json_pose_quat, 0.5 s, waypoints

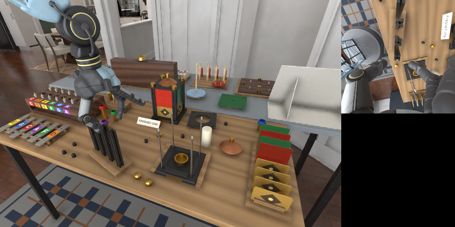R 513 -29 224, 5 -2 -100, 92 -39 6, 56, tips 0 -40 175, 30 124 157, 0 38 178, -30 122 159. Base. Camera 99 -362 541, 81 25 -53, 27 -96 -4
{"arm": {"position": [0.513, -0.029, 0.224], "rotation": [0.023, 0.834, 0.551, 0.017], "gripper": 0.056, "thumb": [0.000, -0.040, 0.175], "index": [0.030, 0.124, 0.157], "middle": [0.000, 0.038, 0.178], "ring": [-0.030, 0.122, 0.159]}, "base": [0.000, 0.000, 0.000]}

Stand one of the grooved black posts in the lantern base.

{"arm": {"position": [0.514, -0.027, 0.171], "thumb": [0.000, -0.041, 0.175], "ring": [-0.030, 0.125, 0.157]}}
